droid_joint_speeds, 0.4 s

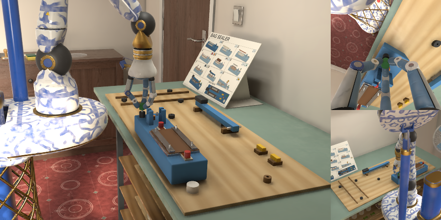R joints 24 2 -4 136 0 43 -27, 316 -134 116, -1 0 -100, 100 -1 -1, 14, tips 0 -16 146, 12 7 146, -13 7 146. Torso joints 526. Base. Camera 12 -1195 470, 32 89 -32, 94 -33 2

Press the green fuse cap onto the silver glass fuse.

[0.00, 0.06, 0.00, 0.03, 0.01, -0.09, 0.00, 1.00, 0.000, 0.010, -0.005, -0.010, -0.006, -0.008, 0.012, -0.006, -0.008, 0.000, 0.000, 0.000, 0.000]
